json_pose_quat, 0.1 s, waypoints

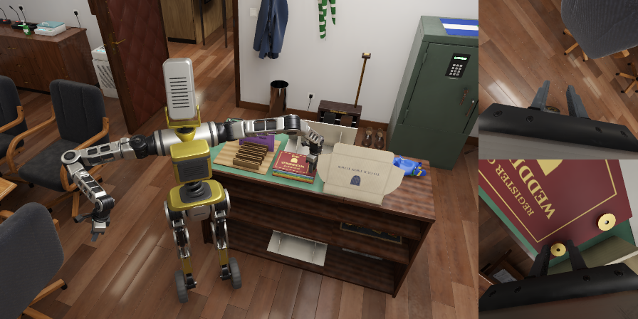R 25 -691 878, 0 0 -100, 59 -81 0, 34. L -210 485 971, 5 46 -89, 99 8 9, 33. Base. Camera -1320 79 2170, 75 -19 -63, -26 -97 -2
{"right": {"position": [0.025, -0.691, 0.878], "rotation": [0.001, 0.951, 0.309, 0.002], "gripper": 0.034}, "left": {"position": [-0.210, 0.485, 0.971], "rotation": [0.142, -0.651, -0.720, -0.193], "gripper": 0.033}, "base": [0.000, 0.000, 0.000]}

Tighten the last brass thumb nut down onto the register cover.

{"right": {"rotation": [-0.003, 0.949, 0.314, 0.003], "gripper": 0.033}, "left": {"rotation": [0.140, -0.648, -0.723, -0.193]}, "base": [-0.001, 0.000, -0.001]}
